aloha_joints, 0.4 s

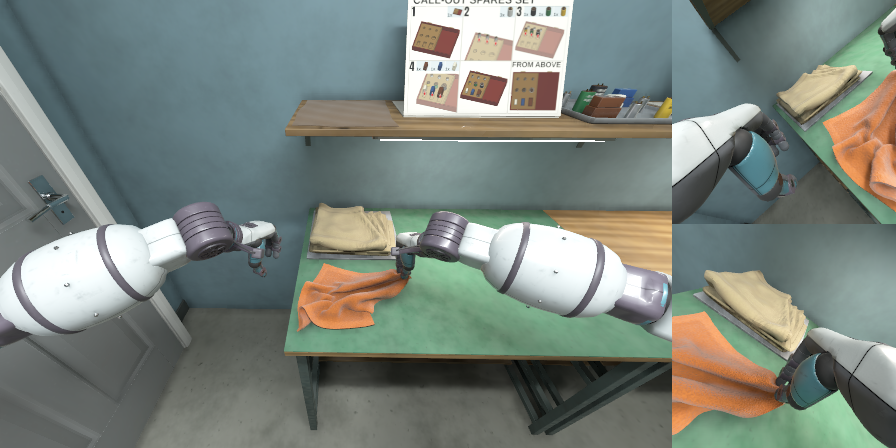R joints 90 53 -76 112 40 -68 61, 736 -198 846, -1 0 -100, 100 5 -1, 0, tips 21 45 154, 29 66 156, 5 63 155. L joints 81 56 -62 120 41 -66 49, 710 186 908, 10 -3 -99, -97 24 -11, 44, tips 21 -26 153, 30 -90 154, 6 -90 155. Torso joints 436. Base. Head 0 37. Camera 224 0 1404, 80 0 -60, 0 -100 0
[1.408, 0.984, -1.073, 2.095, 0.708, -1.153, 0.849, 0.37, 0.021, -0.026, 0.153, 0.030, -0.090, 0.154, 0.006, -0.090, 0.155, 1.566, 0.932, -1.335, 1.955, 0.695, -1.183, 1.070, 0.00, 0.021, 0.045, 0.154, 0.029, 0.066, 0.156, 0.005, 0.063, 0.155, 0.436, 0.000, 0.000, 0.000, 0.000, 0.648]

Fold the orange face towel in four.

[1.454, 0.871, -1.112, 2.038, 0.719, -1.209, 0.828, 0.37, 0.021, -0.025, 0.154, 0.030, -0.090, 0.155, 0.006, -0.090, 0.155, 1.529, 1.020, -1.320, 2.044, 0.660, -1.214, 1.150, 0.00, 0.024, 0.070, 0.145, 0.029, 0.047, 0.148, 0.006, 0.056, 0.151, 0.435, 0.000, 0.000, 0.000, 0.000, 0.648]
